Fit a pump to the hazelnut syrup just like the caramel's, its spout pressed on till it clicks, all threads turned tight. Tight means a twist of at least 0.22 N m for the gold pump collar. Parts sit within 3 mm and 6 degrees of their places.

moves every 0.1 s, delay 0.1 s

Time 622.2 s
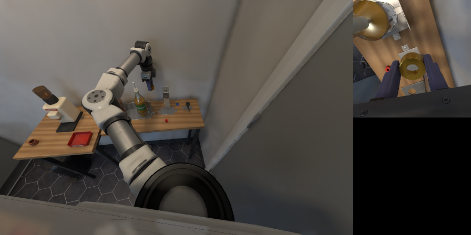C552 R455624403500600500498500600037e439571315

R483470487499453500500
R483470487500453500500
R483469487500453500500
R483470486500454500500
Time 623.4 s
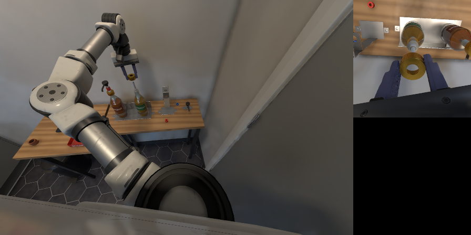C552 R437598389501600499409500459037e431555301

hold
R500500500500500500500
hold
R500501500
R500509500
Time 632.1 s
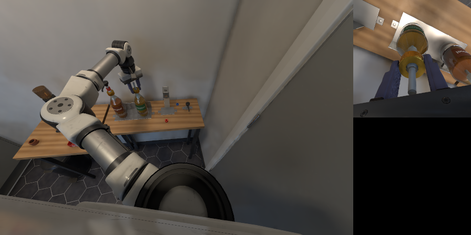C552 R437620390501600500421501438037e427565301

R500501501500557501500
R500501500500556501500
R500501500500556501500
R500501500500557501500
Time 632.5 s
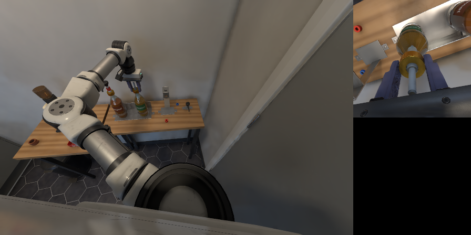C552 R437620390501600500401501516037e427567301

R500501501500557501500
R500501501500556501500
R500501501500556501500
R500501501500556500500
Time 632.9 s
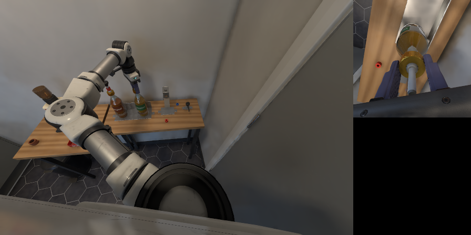C552 R437620390501600499446501584037e427568301

R500501500500557500500
R500501500501557500500
R500501500500556500500
R500501500500556500500
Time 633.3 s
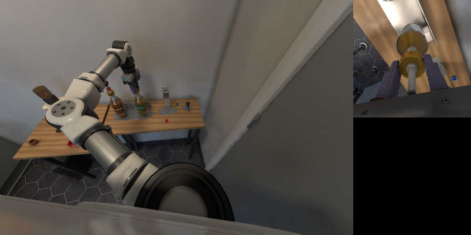C552 R437620390501600500526500597037e427569301

R500501500500557500500
R500501500500557500500
R500501500500552500500
R500501500500533500500
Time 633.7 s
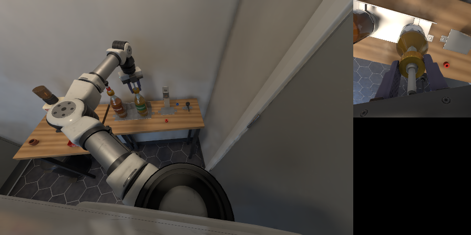C552 R437620390501600500589500546037e427569301

R500501500500513500500
hold
hold
R500501500500500500511
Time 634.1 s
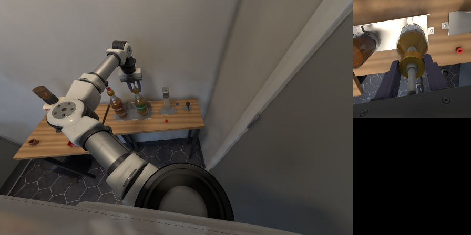C552 R437620390501600500598499518037e427570301

hold
hold
hold
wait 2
R500499500500496500500
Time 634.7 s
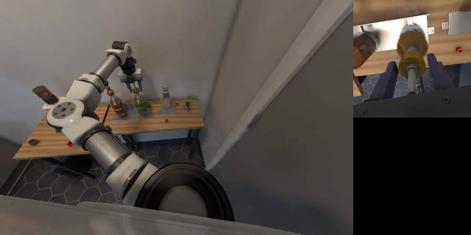C552 R437620390501600500598499518048e427570301

R500499500500477500500
R500499501500456500500
R500500501500446500500e501501502
R500500500500444500500
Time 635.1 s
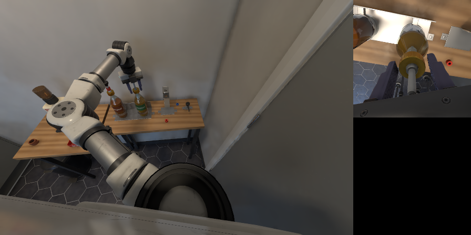C552 R437620390500600500582500558048e427569301

R500500499500443500500
R500500500500443500500
R500500500501444500500
R500500500501444500500
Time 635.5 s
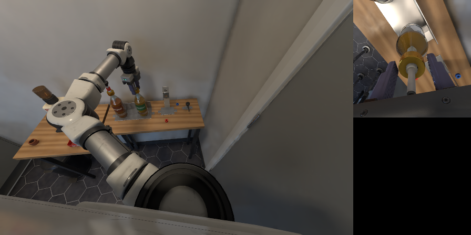C552 R437620390500600500512500599048e427569301

R500500500500444500500
R500500500500444500500
R500500500500444500500
R500500500501444499500
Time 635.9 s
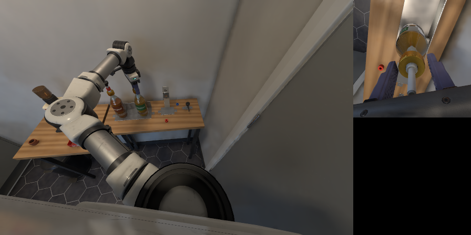C552 R437620390500600500435500576048e427568301

R500500500501444500500
R500500500500444500500e500501500
R500500500500444500500
R500500500500443500500
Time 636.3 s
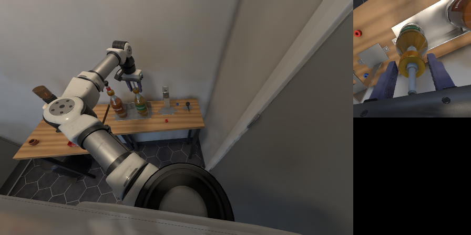C552 R437620390500600500401500514048e427567301

R500500500500443500500
R500500500500444500500
R500500500500444500500
R500500500501444500500
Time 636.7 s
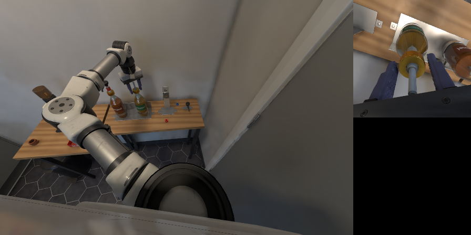C552 R437620390500600499430500429048e427566301

R500500500501444500500
R500500500500444500500
R500500500500444500500
R500500500500444500500
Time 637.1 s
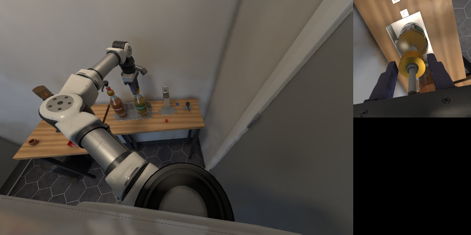C552 R437620390500600500505500400048e428564301

R500500500500443499500
R500499500500447499500e500499500
R500499500500467500500
R500500500500488500500
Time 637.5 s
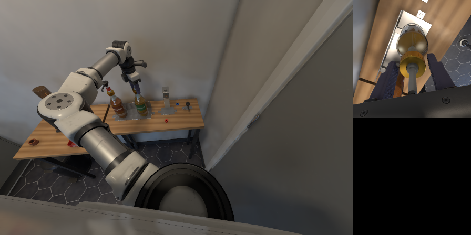C552 R437620390501600500573499432048e428562301

hold
R500500500500500500491
hold
hold
R500500500500500500491
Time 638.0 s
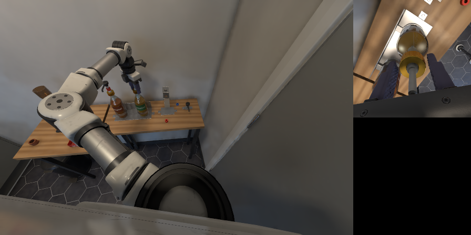C552 R437620390501600500576499435047e428562301

hold
hold
R500500500500504500500
R500501500500523500491
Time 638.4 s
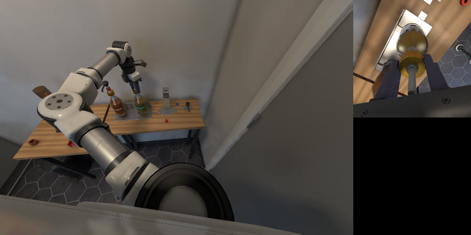C552 R437620390501600500576499435037e428562301

R500501500500544500500
R499501500500554500500
R499501500500556500500
R499501500500557500500
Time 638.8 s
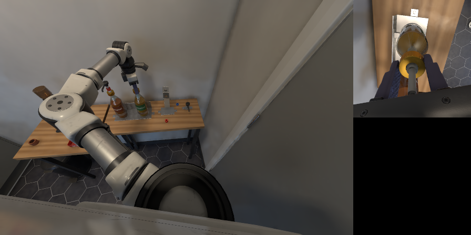C552 R437620390501600500533499406037e428564301

R500501501500557500500
R500501501500556500500
R500501501500556500500
R500501501500556500500
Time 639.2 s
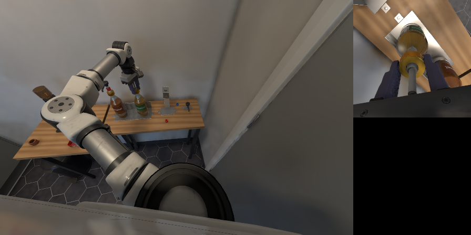C552 R437620390501600500452500412037e427565301

R500501501500557500500
R500501501500557500500
R500501501500556500500
R500501501500556500500
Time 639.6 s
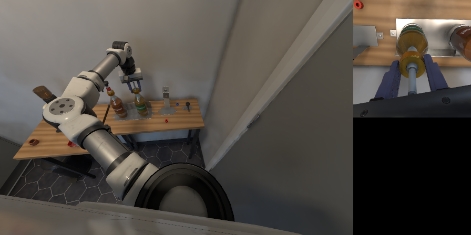C552 R437620390501600500403501476037e427567301

R500501501500557500500
R500501501500557500500
R500501501500556500500
R500501501500556500500
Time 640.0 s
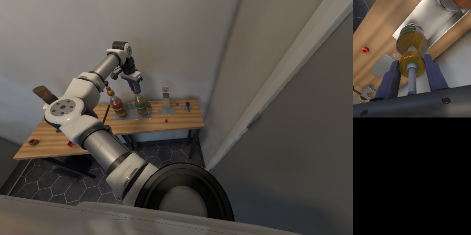C552 R437620390501600499417501556037e427568301

R500501501500557500500
R500501501500557500500
R500501501500556500500
R500501500500556500500
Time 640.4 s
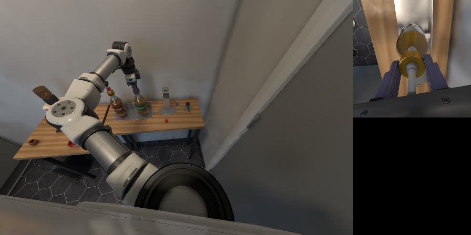C552 R437621390501600499485501599037e427569301

R500501500500557500500
R500501500500557500500
R500501500500556500500
R500501500500556500500
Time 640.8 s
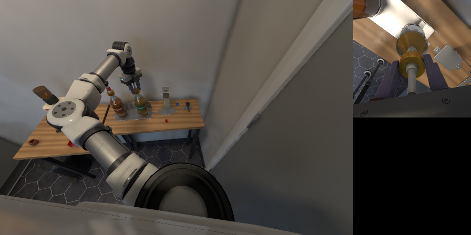C552 R437621390501600500563500578037e427569301

R500501500500553500500
R500501500500534500500
hold
hold
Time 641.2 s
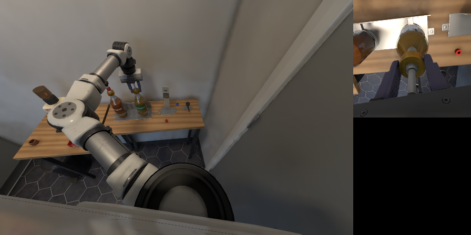C552 R437621390501600500598499519037e427570301

hold
R500501500500500500511
hold
hold
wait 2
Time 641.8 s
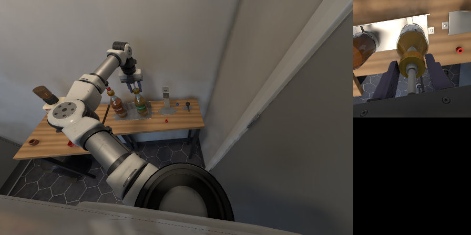C552 R437621390501600500598499518048e427570301

hold
R500500500500488500500
R500500500500467500500
R500499501500453500500e500503499
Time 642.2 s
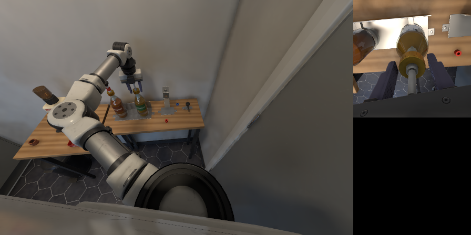C552 R437621390501600500597499524048e427570301

R500499500500448500500
R500500500500447500500
R500500500500446500500
R500500500500446500500
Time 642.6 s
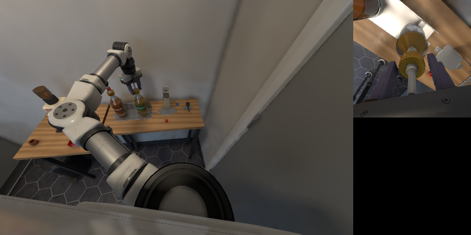C552 R437621390501600500548500588048e427570301

R500500500500447500500
R500500500500447500500
R500500500501447500500
R500500500501447500500
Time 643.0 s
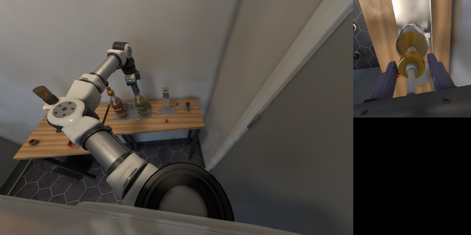C552 R437621390501600500471501596048e427569301

R500500500500446500500
R500500500500446500500
R500500500500447500500
R500500500500447500500
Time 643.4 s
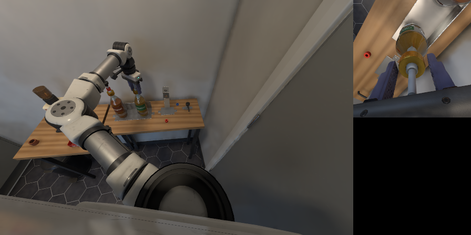C552 R437621390500600500412500547048e427568301

R500500500500447500500
R500500500500447500500
R500500500501447500500
R500500500501446500500
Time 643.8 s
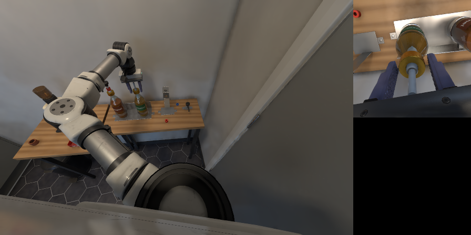C552 R437621390501600499404500471048e427567301

R500500500500446500500
R500500500500447500500e501500502
R500500500500447500500
R500500500500447500500
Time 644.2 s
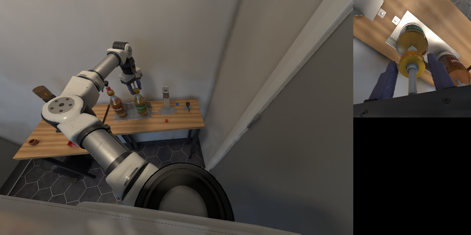C552 R437621390500600500453500412048e427565301

R500499500500447500500
R500500500500447500500
R500500500501446500500
R500500500501446500500
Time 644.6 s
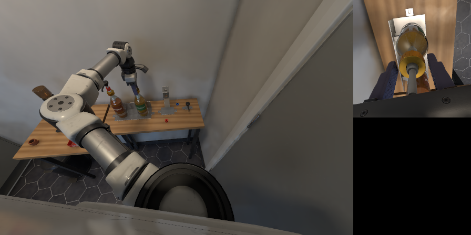C552 R437621390500600499520499402048e428564301

R500500500500447500500
R500500500500459500500
R500500500500479500500
hold
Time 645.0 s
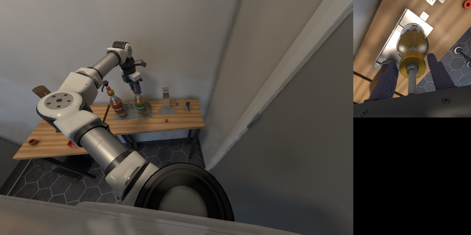C552 R437621390500600500582500443048e428562300

hold
R500500500500501500491
hold
hold
